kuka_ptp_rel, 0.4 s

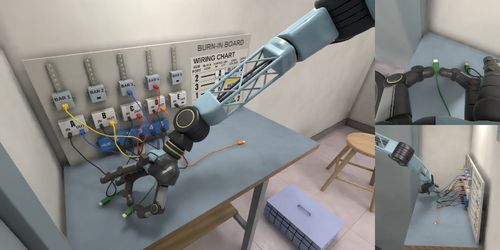R joints 17 102 53 95 -38 19 -6, 505 462 56, -29 72 -63, 87 48 15, 8, tips 0 -18 159, 30 111 168, 0 13 160, -30 110 168. Torso joints 772. Camera 146 393 505, 83 -22 -51, -27 -96 -3

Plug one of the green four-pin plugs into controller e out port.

PTP_REL {A1 3.57, A2 -5.89, A3 -10.86, A4 15.63, A5 3.19, A6 -30.23, A7 10.08}
GRIP(0.0)
SET_thumb({thumb_x 0.0, thumb_y 2.1, thumb_z -1.4})
SET_index({index_x 0.0, index_y -3.1, index_z 1.5})
SET_middle({middle_x 0.0, middle_y -2.0, middle_z -1.4})
SET_ring({ring_x 0.0, ring_y -1.9, ring_z 0.8})
